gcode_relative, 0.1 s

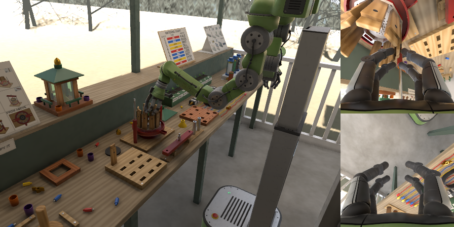R 112 -584 202, 0 0 -100, 72 69 0, 35, tips 18 -26 147, 18 26 147, -18 26 147, -18 -26 147. L 555 305 200, 24 33 -91, -81 59 0, 12, tips 18 15 147, 18 -13 147, -18 -10 146, -18 11 146. Base. Camera -179 1259 785, 48 -76 -44, -83 -55 5

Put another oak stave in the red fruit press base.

T1 G91 G1 X0.0 Y0.0 Z0.0 A0.0 B0.0 C0.0 S35.8
T2 G91 G1 X0.0 Y0.0 Z0.0 A0.0 B0.0 C0.0 S15.7
T2 M100 (thumb) 0.0 -1.0 0.0
